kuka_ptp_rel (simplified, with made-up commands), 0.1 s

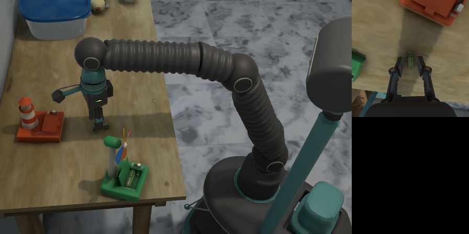R joints -45 22 63 0 94 -17, 466 409 40, 0 0 -100, 89 -46 0, 34. Torso joints 155. Camera -97 924 867, 35 -59 -72, -80 -60 10

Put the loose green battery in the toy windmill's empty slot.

PTP_REL {A1 -0.04, A2 0.22, A3 0.49, A4 -0.01, A5 -0.68, A6 0.14}
